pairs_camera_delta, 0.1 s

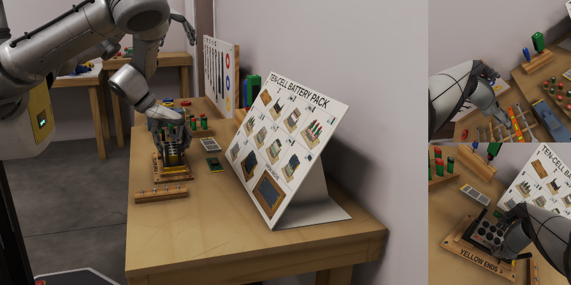R -127 14 1032, 2 93 37, 98 -9 17, 45, tips 13 19 134, 25 80 136, 7 81 135, -11 47 60. L -148 -393 1355, 2 93 36, -98 9 -18, 104, tips 9 10 133, 25 -112 135, 6 -113 135, -11 -113 131. Base. Camera 448, -2 -93 -36

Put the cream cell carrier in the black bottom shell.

R: position x=-1 y=+1 z=+0 grip=-15 thumb thumb_x=+1 thumb_y=+13 thumb_z=-2 index index_x=-1 index_y=-7 index_z=-1 middle middle_x=+0 middle_y=-6 middle_z=-1 ring ring_x=+0 ring_y=+0 ring_z=+0 | L: position x=+0 y=+0 z=+0 rotation rx=+0.1 ry=+0.0 rz=-0.1 | base forward=+0 left=+0 turn_left=+0.0
